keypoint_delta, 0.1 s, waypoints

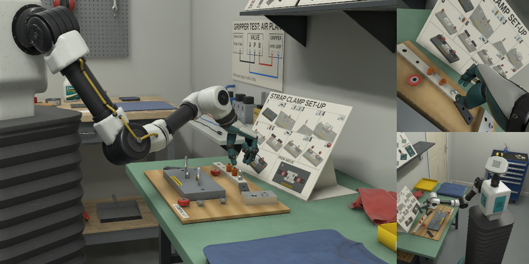R 131 392 1555, -1 100 0, 88 1 47, 27, tips 15 25 124, 24 68 125, 6 68 125, -10 40 66, -21 39 59. Base. Camera 481, 0 19 98, 100 0 0

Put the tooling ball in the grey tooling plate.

R499505500503500500503499500t500500500r500500500l500500499 B500500501
